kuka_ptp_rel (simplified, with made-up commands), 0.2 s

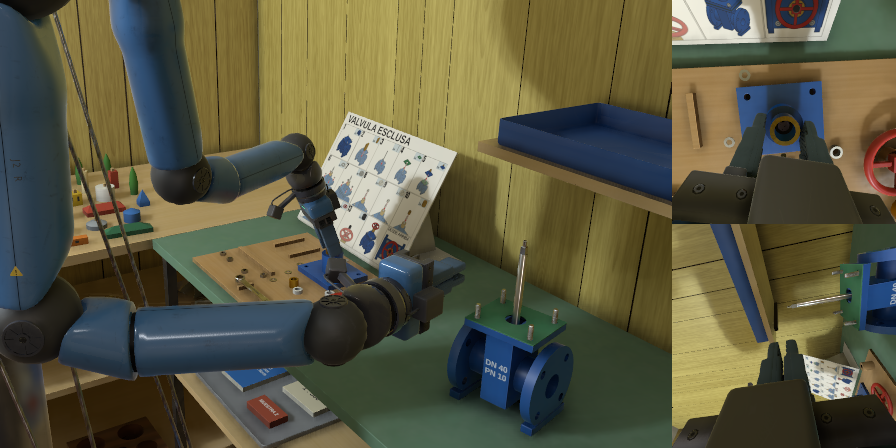R joints -7 -10 102 88 -40 2, 520 -16 1071, 68 73 0, 0 0 -100, 7. L joints 57 3 87 12 -75 -39, 354 558 860, 32 12 -94, 35 -94 0, 40. Torso joints 800. Base. Camera 373 -938 1497, 0 93 -37, 100 1 2

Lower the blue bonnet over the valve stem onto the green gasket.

R: GRIP(8.5)
L: GRIP(20.2)
